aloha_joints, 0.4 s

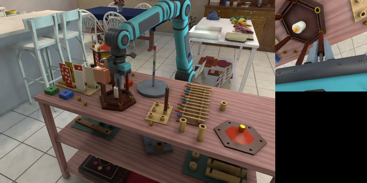R joints 15 19 81 0 79 0, 825 -208 902, 0 0 -100, 26 97 0, 16. Camera 1522 172 1336, -79 -33 -51, -38 93 0
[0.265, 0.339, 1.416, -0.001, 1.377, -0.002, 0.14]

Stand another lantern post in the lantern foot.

[0.266, 0.342, 1.431, 0.001, 1.359, -0.003, 0.00]
